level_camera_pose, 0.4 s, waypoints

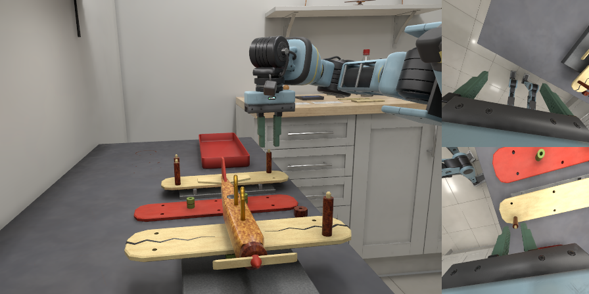R 111 180 826, 0 100 0, -99 0 -12, 24. L 219 86 177, 0 100 0, -36 0 93, 110. Base. Camera 288, -1 22 97, 100 3 0
R528545456500600500401500488024 L555521294500600500464500593110 B500500500

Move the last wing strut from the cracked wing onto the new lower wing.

R529542438500600500401500488024
